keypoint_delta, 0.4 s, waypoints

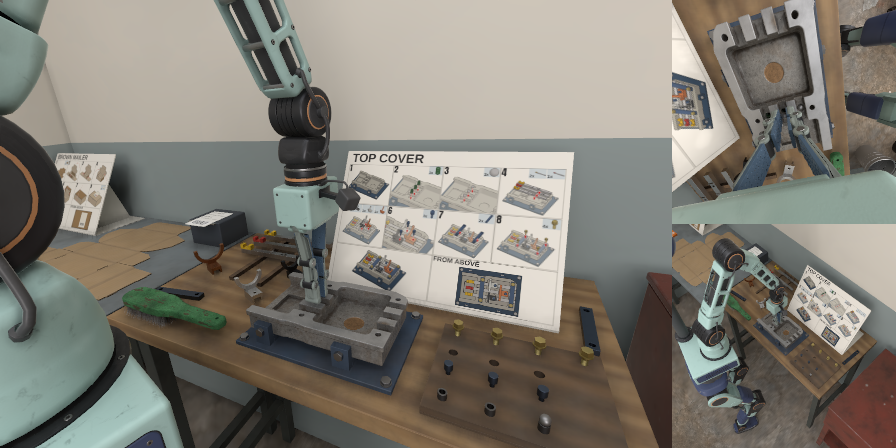R -52 294 500, 0 100 -1, -45 -1 -90, 11. Base. Camera 360, -2 34 94, 100 6 0

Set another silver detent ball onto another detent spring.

R500500500507500514493500487 B500500500
